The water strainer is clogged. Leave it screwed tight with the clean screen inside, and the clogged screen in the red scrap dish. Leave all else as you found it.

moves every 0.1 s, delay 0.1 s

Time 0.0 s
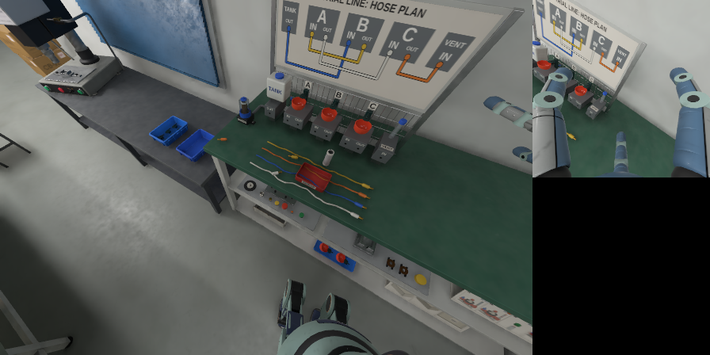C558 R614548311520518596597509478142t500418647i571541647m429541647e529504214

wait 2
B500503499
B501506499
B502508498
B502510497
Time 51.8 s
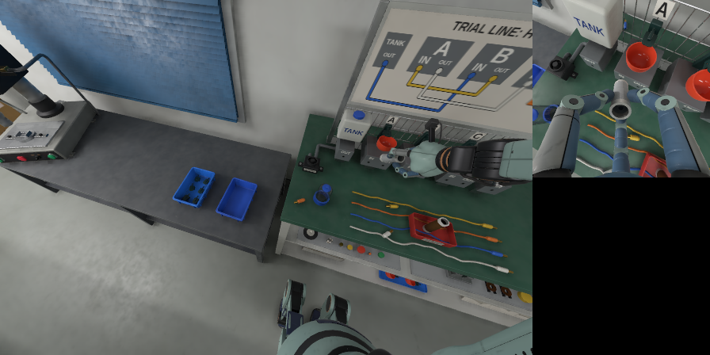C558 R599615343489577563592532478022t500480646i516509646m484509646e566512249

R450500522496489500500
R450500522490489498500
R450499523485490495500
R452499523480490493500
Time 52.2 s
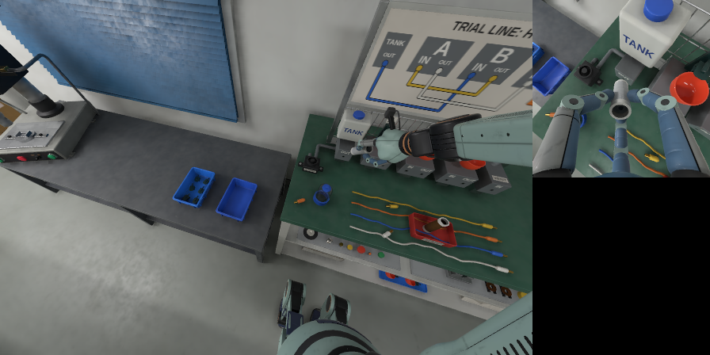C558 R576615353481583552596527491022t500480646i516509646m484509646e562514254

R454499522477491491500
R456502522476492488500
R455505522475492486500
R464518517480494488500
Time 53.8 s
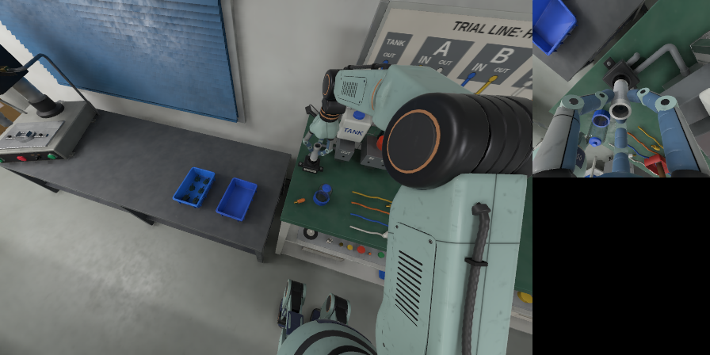C558 R547631366499600500600501502022t500480646i516509646m484509646e550537284

R501505500
R500505500
R500505500
R500505500
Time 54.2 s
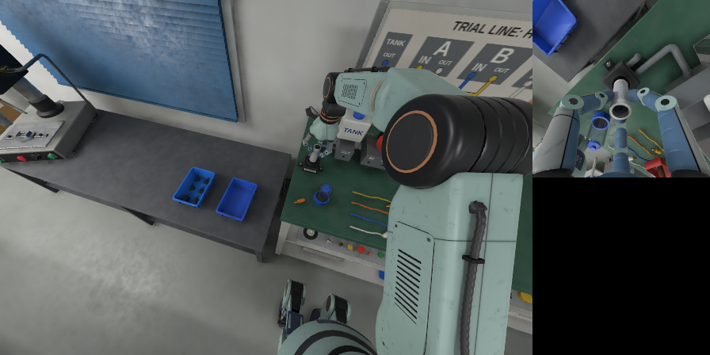C558 R548633366498600500600502502022t500480646i516509646m484509646e551538285

R500505500
R500505500
R500505500
R500505500
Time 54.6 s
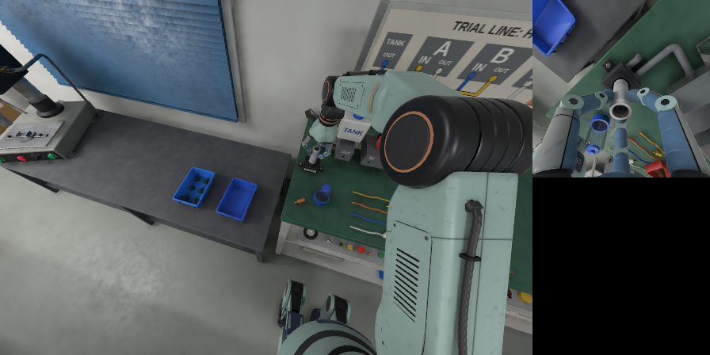C558 R548636366498600500600502502022t500480646i516509646m484509646e551539286

R500505500
R500505500
R500505500
R500500500
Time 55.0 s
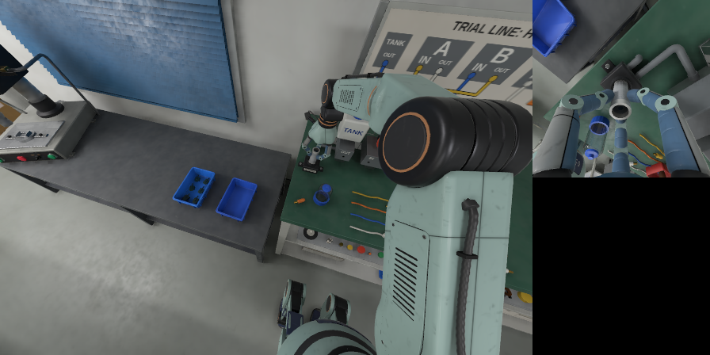C558 R548637366498600501600502502021t500480646i516508646m484508646e551539286

hold
hold
hold
hold
hold
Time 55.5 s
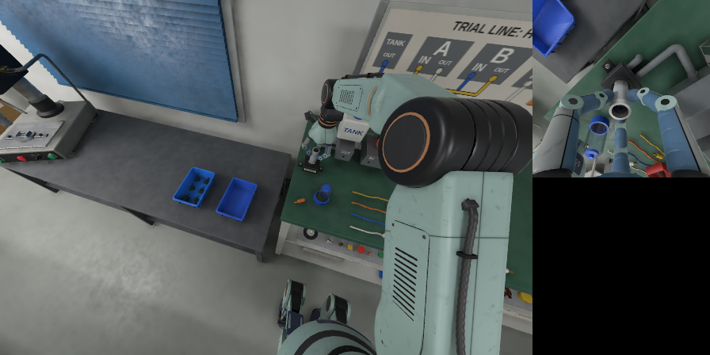C558 R548637366498600500600502502021t500480646i516508646m484508646e551539286

Rt500512495i487493494m512493494
R500499500t500505498i494497498m506497498
Rt500499500i501500500m499500500
R500497500500498500500t500497500i502501500m498501500
R500487500500489499500t500496500i504502500m496502500
R500475499500479498500t500487500i512507500m488507500
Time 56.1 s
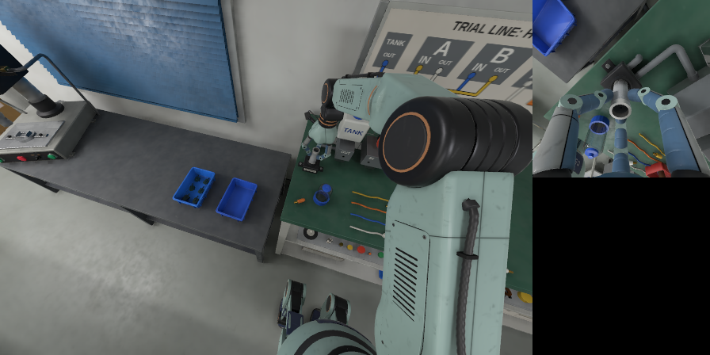C558 R548636365498600500600502505026t500477646i518510646m482510646e550538285

R500465497500469499500t500476500i522513500m478513500
R501461492500462500500t500478500i521512500m480512500
R503471478500458500500t500487500
R504485462500457500500i506504500m494504500
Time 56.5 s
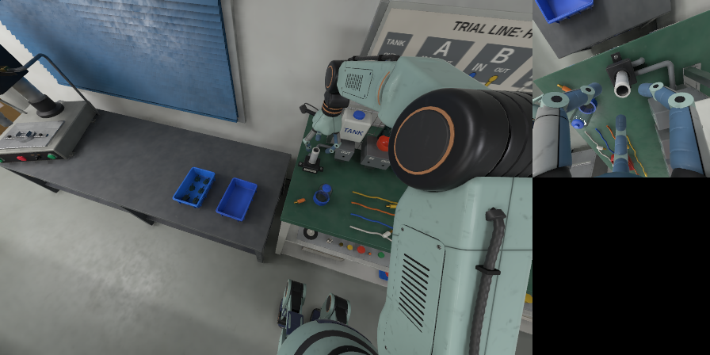C558 R548621363499600500585500552072t500454646i538521647m462521647e551530278

R504494453500458500500
R505498450500458500500
R505501450499459499500
R505503452499459499500
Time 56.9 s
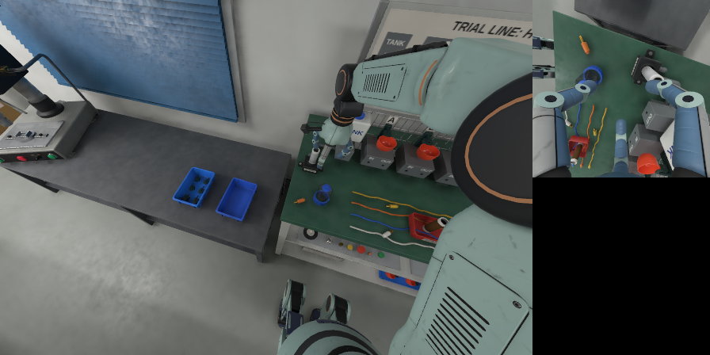C558 R550619345499600501544499590079t500453646i541524647m459524647e552520266

R503511463499461500500
R502519475499466500500
R501522488499479500500
R500520496499491500500
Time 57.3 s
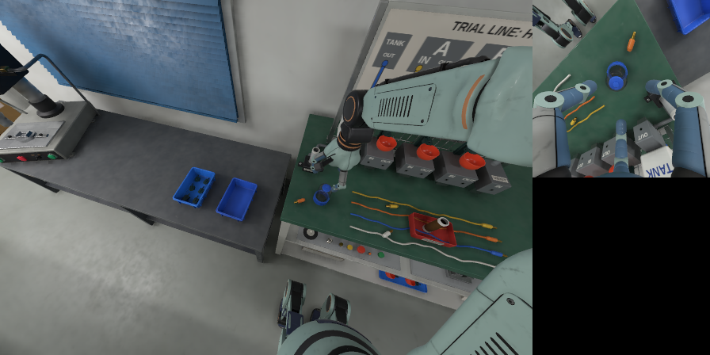C557 R551623329500600501488499599079t500453646i541524647m459524647e553513256

R500512500500497500500
R500504500500499500500
hold
hold
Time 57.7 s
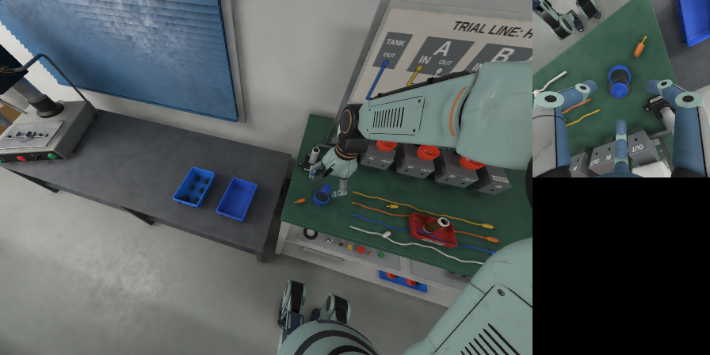C558 R551629328500600500479500598079t500453646i541524647m459524647e553514258

hold
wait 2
R501514500t500505500i496498500m504498500
R502528499
R502535499t500505500i496498500m504498500
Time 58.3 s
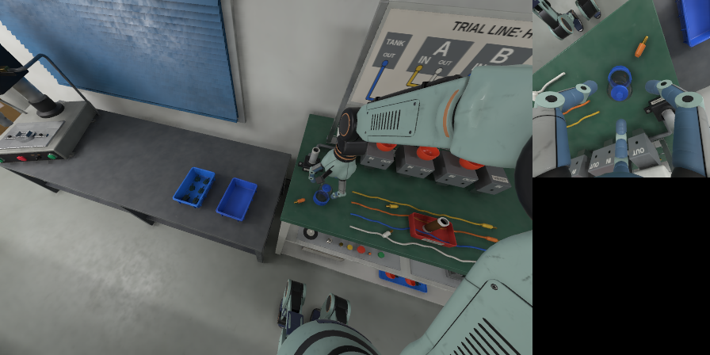C557 R551633328500600500479500598075t500455646i540523647m460523647e553515259

R501536499t500505500i496497500m504497500
R500530499t500505500i495497500m504497500
R500521499t500505500m504497500
R500511499t500505500i495497500m505498500
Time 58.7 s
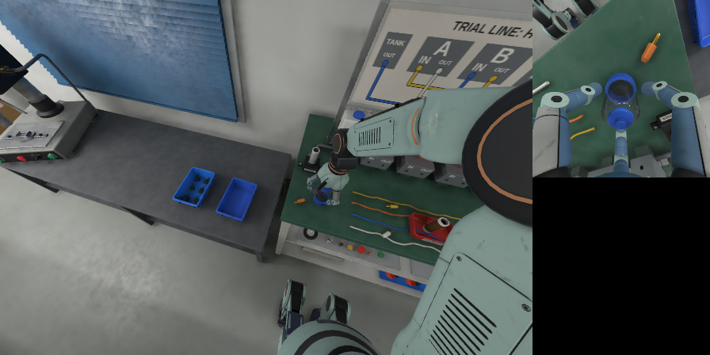C558 R552647327500600500479500598064t500461646i535520647m465520647e553520267

R500503500t500505500i495497500m505498500
Rt500505500i495497500m505498500
Rt500505500i495497500m505497500
Rt500505500i495497500m505497500
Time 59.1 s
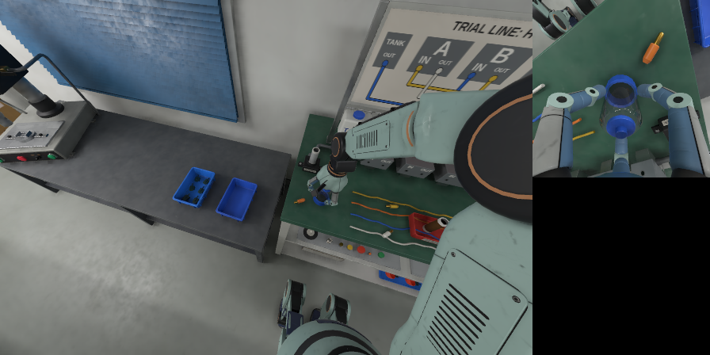C558 R552648327500600500479500598052t500467646i529517647m470517647e553522268

Rt500505500i495497500m505497500
Rt500501500i498499499m502499499
Rt500510496i486492494m514492494
Rt500521491i474485486m526485486
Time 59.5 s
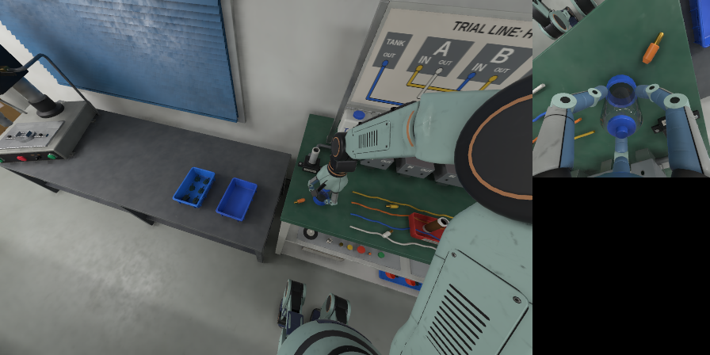C558 R552648327500600500479500598046t500470647i527515647m473516647e553522268

Rt500527487i467481480m533481480
R500498500500498500500
R500485500500488500500
R500470500500475500500
R500458499500465500500
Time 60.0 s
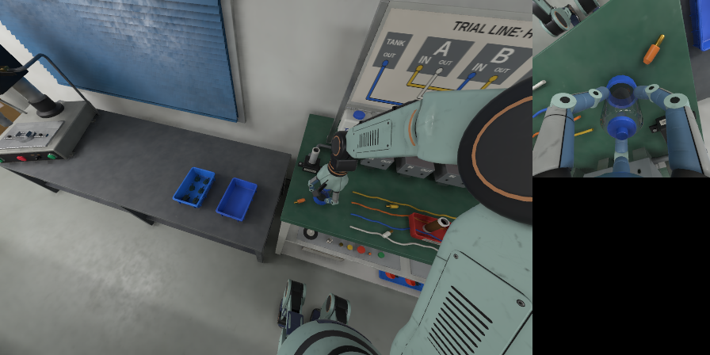C558 R552646327500600500471500596043t500472646i526515646m474516646e553520266

R500451500500457500500
R500448503500453500500
R499451507500452499500
R498461518500451499500
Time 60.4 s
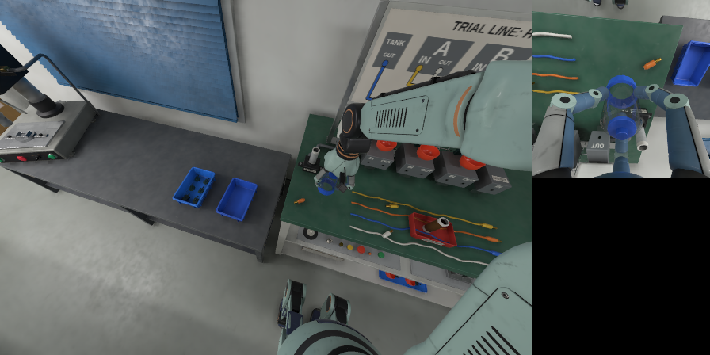C558 R552625328500600501421499562043t500472645i526515646m474516646e553513256

R496472530499450500500
R495486543499451500500
R494495551500451500500
R494500554500453500500
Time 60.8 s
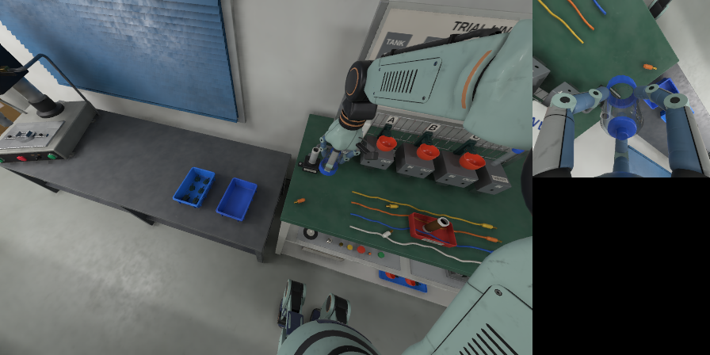C558 R550612343500600500401500483043t500472645i526515646m474516646e552519264

R494503553501452500500
R495515543501452500500
R497527531501452500500
R498538516501461500500
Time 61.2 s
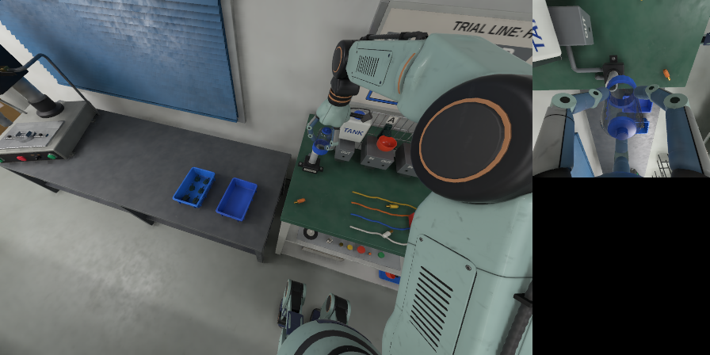C558 R548614361500600499431499428043t500472645i526515646m474516646e550530278

R499543505501471500500
R500538500501484500500
R501527500
R500514500
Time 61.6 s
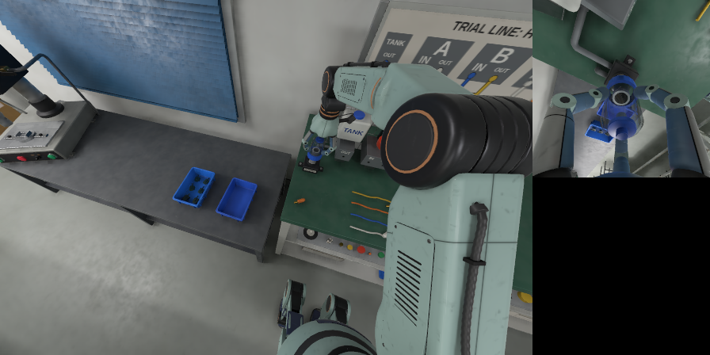C558 R548632366500600499470499405043t500472645i526515646m474516646e550538285

R500504500
hold
hold
R500501500i467483481m532481482
R499502500
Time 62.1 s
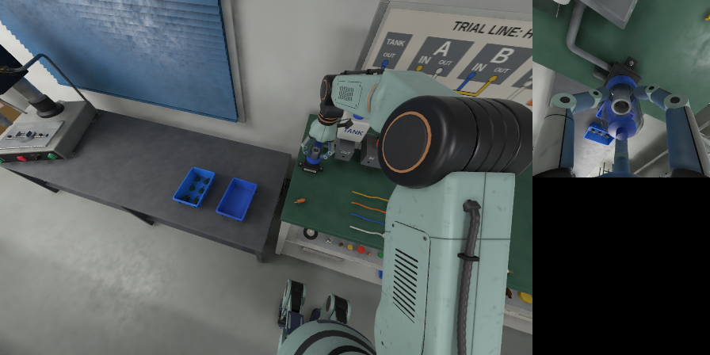C558 R548634366500600500469500405043t500472645i526515646m474516646e550538285

R499503500
R500504499
R500504499
R500504500
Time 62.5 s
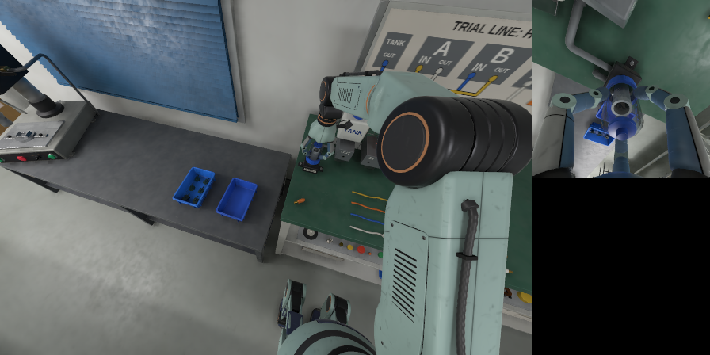C558 R547636365500600500469500405043t500472645i525515646m473515646e550539286

R500504501
R500504501
R500504500
R500504500
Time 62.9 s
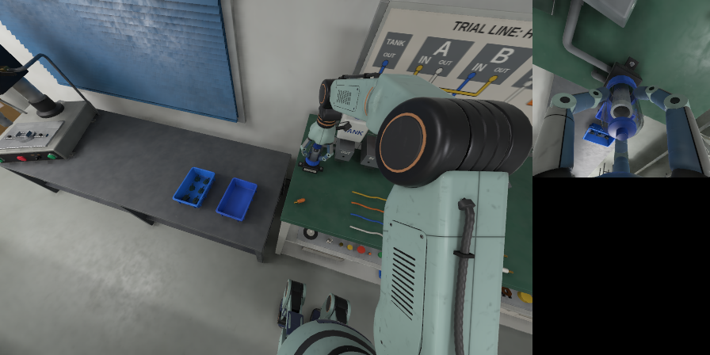C558 R547638366500600500469500405043t500472645i525515646m473515646e550540286

R500504500t500524489i468482481m533482481
R500500500
hold
hold
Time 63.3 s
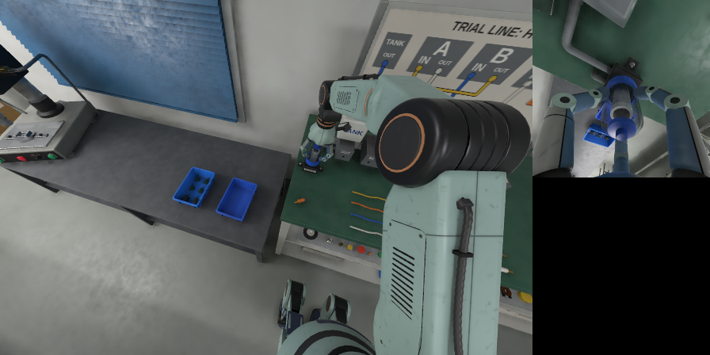C558 R548638366500600500469500405043t500472645i525515646m473515646e550540287

hold
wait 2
R499500500500509499500
R499500499500521499500
R500500499501535500500
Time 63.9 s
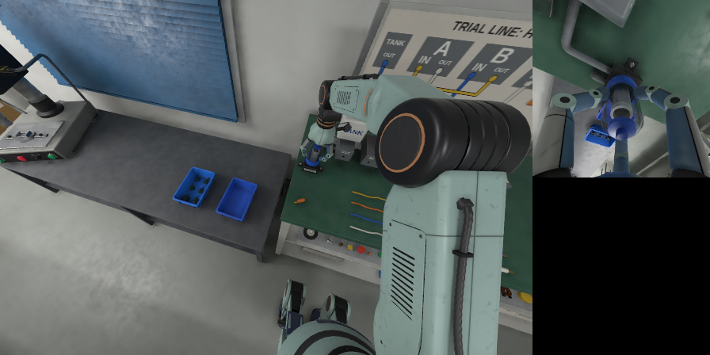C558 R547638366501600500464500407043t500472645i526515646m474516646e550540286

R500500499501547500500
R500500499500553500500
R499501499500553501500
R499501499500553501500
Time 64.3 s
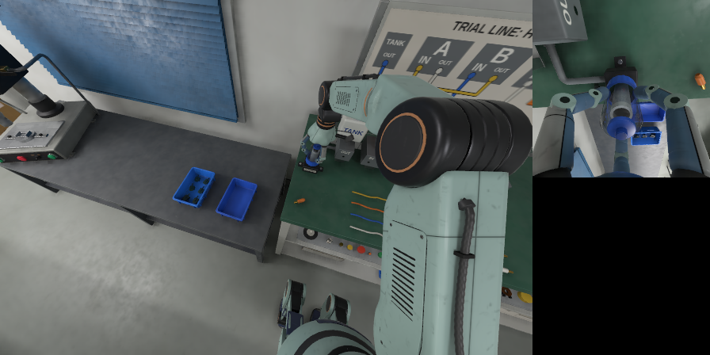C558 R548638365501600500416501446043t500472645i526515646m474516646e550539286

R499500499500552500500
R499501499500554500500
R499501499500554500500
R499501500500553500500
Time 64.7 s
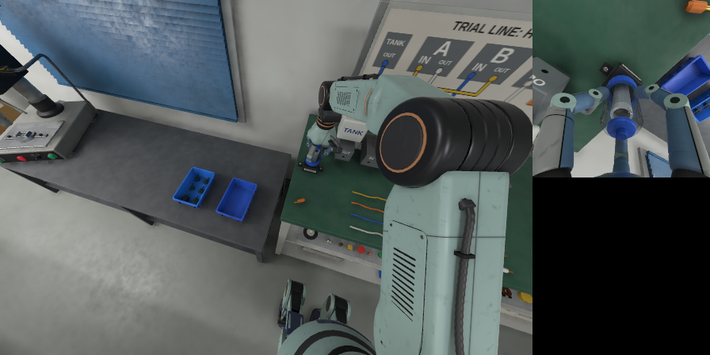C558 R547638365501600500403501523043t500472645i526515646m474516646e550539286

R498501500500553500500
R498501500501553500500
R499501500501553500500
R499501500500552500500
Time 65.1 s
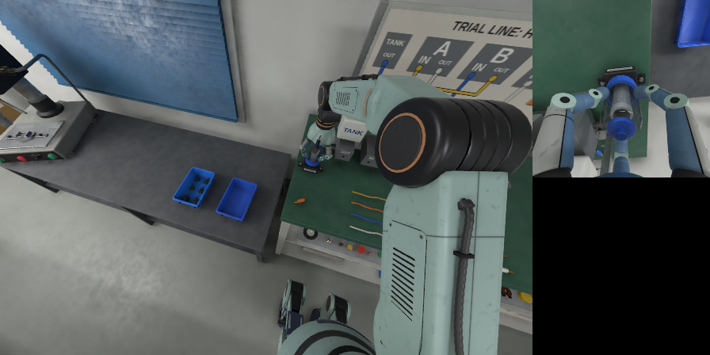C558 R547638365501600500459500591043t500472645i525515646m474516646e549539286

R499501501500553501500
R499501501501553500500
R499501501501552500500
R499501501500553500500
